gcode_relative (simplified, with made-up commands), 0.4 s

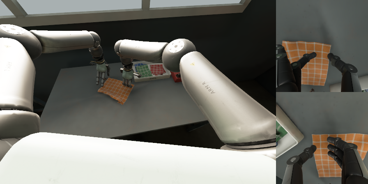R 583 113 877, 0 0 -100, -97 25 0, 30, tips 0 -25 145, 23 23 147, 0 23 147, -23 23 147. L 637 313 877, 1 0 -100, 97 -24 1, 30, tips 0 25 145, 23 -101 131, 0 -23 147, -23 -102 129. Base. Head 5 56. Camera 127 9 1444, 55 5 -83, 9 -100 0

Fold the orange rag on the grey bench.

T1 G91 G1 X1.2 Y2.5 Z-28.4 A0.0 B0.0 C0.0 S30.2
T2 G91 G1 X-0.7 Y-0.4 Z-28.9 A0.0 B0.0 C0.0 S30.6
